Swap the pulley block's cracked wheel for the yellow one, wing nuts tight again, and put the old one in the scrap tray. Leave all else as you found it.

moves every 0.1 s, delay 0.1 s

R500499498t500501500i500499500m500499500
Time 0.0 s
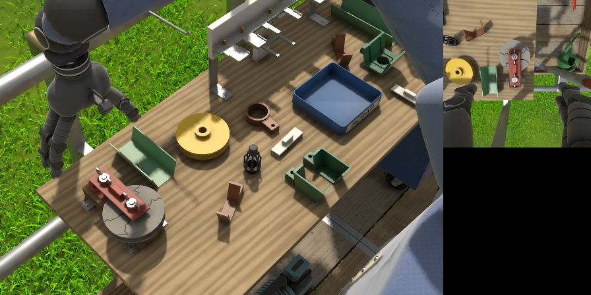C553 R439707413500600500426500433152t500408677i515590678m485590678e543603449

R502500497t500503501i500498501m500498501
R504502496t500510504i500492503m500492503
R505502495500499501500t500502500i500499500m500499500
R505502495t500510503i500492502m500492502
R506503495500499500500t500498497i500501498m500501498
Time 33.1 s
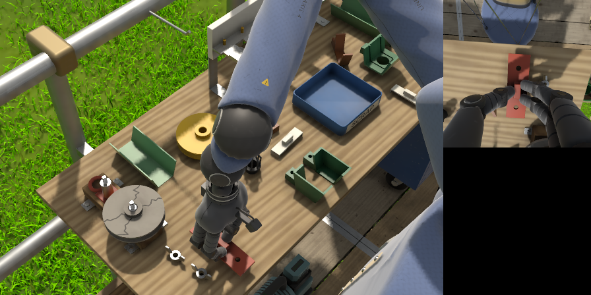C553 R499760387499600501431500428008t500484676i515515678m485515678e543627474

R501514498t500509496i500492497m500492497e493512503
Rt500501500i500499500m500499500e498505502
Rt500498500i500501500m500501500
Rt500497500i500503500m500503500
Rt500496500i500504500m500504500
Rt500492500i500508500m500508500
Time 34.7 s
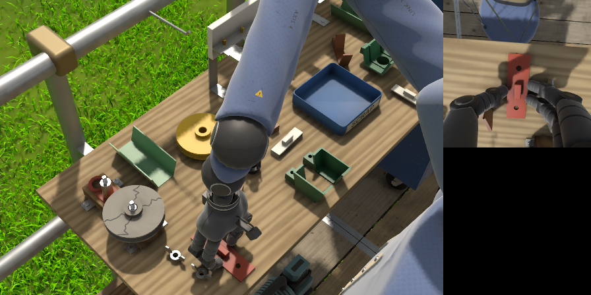C553 R499764387499600500431500428035t500471676i515528678m485528678e541629474

R500484499t500498500i500502500m500502500
R500481499
R500482499t500495500i500505500m500504500
R500482499
R500481498t500496500i500504500m500504500e510488500
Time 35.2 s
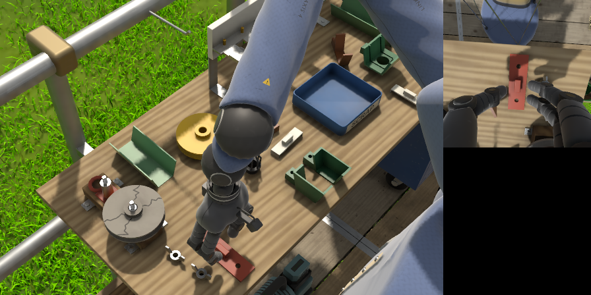C553 R499754387499600500431500428042t500467676i515532678m485531678e546624474

R499482499t500496500i500504500m500504500e510488499
R499483499t500496500i500504500m500505500e509491500
R497484500t500496500i500504500m500505500e509493501
R496485500t500496500i500504500m500504500e508493500
R496487500t500495500i500505500m500504500e507494500
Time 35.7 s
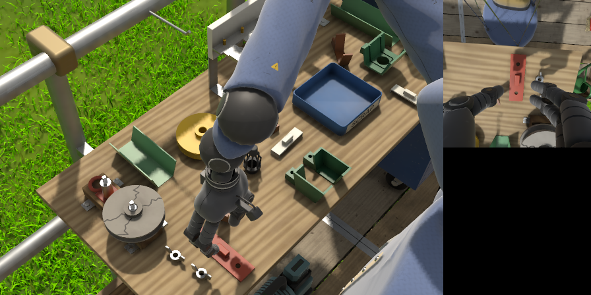C553 R498746388499600500431500428054t500461676i515537678m485538678e551618473

R495487500m500504500
R494488501t500495500i500505500m500505500
R493489501i500504500
R492490502t500495500i500505500m500505500
R490491502i500504500
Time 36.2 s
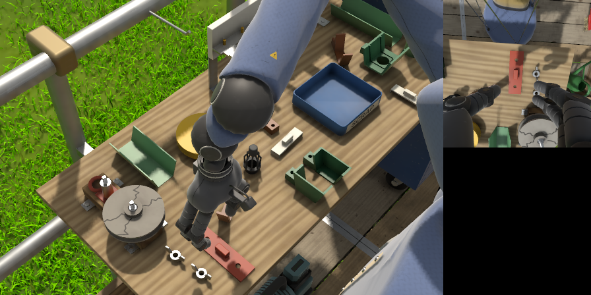C553 R494740389499600500431500428065t500455676i515543678m485543678e553615472

R490492502t500495500i500505500m500505500
R489493502m500504500
R488494502t500495500i500506500m500506500
R487495503i500504500m500504500
R486496504t500494500i500506500m500506500
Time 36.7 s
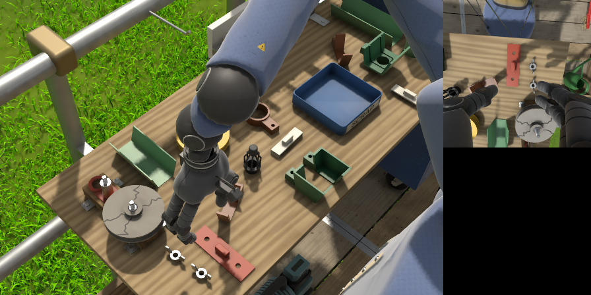C553 R488736391500600500431500428078t500449676i515550678m485550678e553614471

R486497504t500496500i500503500m500503500e498499498
R485498504t500494500i500506500m500506500e497499497
R484498504t500497500i500504500m500504500e495501498
R483498504t500495500i500506500m500506500e495502498
R483499504
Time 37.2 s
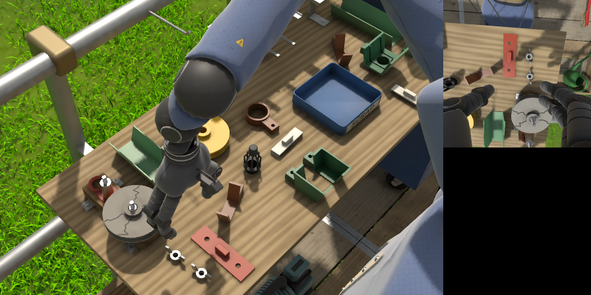C553 R480736394500600500431500428091t500443676i515556678m485556678e551614469

R483499505t500494500i500506500m500505500
R483499505t500496500i500503500
R483499504t500494500i500505500m500506500
R483499504t500497500i500503500m500503500
R484499504t500494500i500506500m500506500
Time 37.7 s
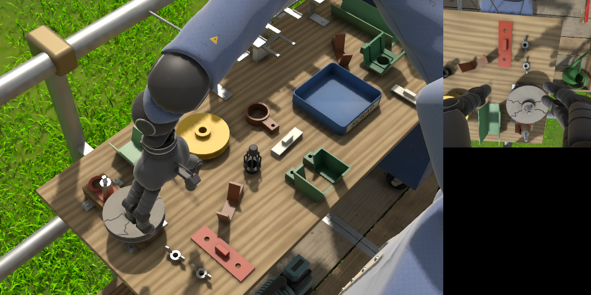C553 R470735397500600500431500428105t500435677i515562678m485563678e547615467

R484499504t500498500i500503500m500502500
R483499505t500494500i500506500m500506500e494501496
R483499505t500498500i500502500m500502500e494500495
R483499504t500494500i500506500m500507500e493502496
R483500504t500498500i500502500m500502500e493503496
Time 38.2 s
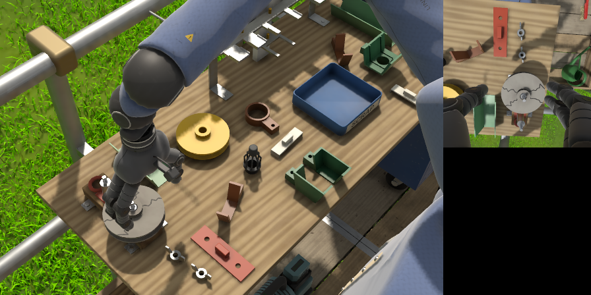C553 R461735400500600500431500428115t500430677i515568678m485568678e543616465

R483500505t500494500i500507500m500507500
R485500504t500498500i500503500m500502500
R488502503t500494500i500507500m500506500
R491504502i500504500
R495503500t500496500
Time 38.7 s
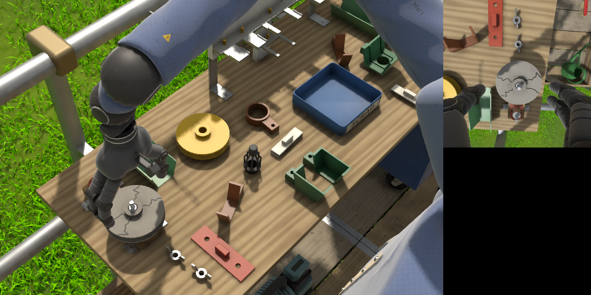C553 R454737403500600500431500428130t500423677i515576678m485575678e540618463

hold
R500499499
hold
R500501499t500497500i500504500m500504500
R500511499
R500521499
